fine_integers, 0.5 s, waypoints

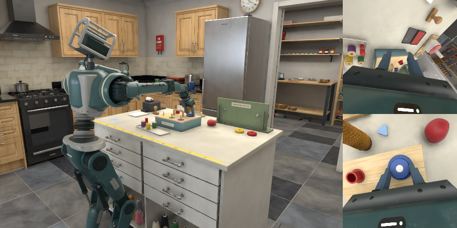R 716 -170 97, 41 -1 -91, 2 -100 2, 46. L 544 198 199, 50 -26 -83, 87 19 46, 40. Base. Camera -676 -1271 512, 71 66 -23, 68 -73 0
71581,-17038,9735,30573,334,6561,4619,54377,19773,19876,16947,19198,1902,4044,0,0,0

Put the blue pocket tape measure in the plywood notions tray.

71586,-17041,9468,30588,316,6608,6419,54373,19761,19889,16948,19196,1905,4044,-2,-5,-1
